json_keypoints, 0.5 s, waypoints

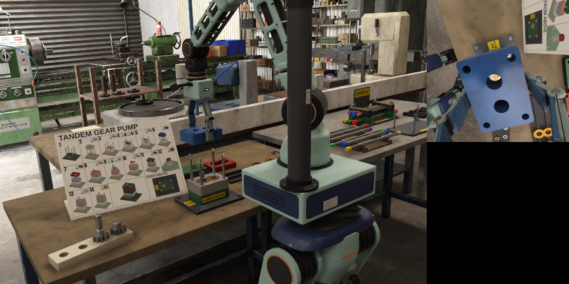R 434 72 252, 0 0 -100, 100 1 0, 90. Base. Camera -723 800 608, 80 -54 -27, -57 -82 -5
{"arm": {"points": [433.9, 71.5, 371.8, 378.7, 71.3, 251.9, 488.7, 72.2, 251.7]}, "base": [0.0, 0.0, 0.000]}

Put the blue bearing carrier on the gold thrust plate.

{"arm": {"points": [433.8, 32.2, 360.2, 383.7, 32.1, 240.4, 483.0, 31.6, 240.0]}, "base": [0.1, 0.1, 0.000]}
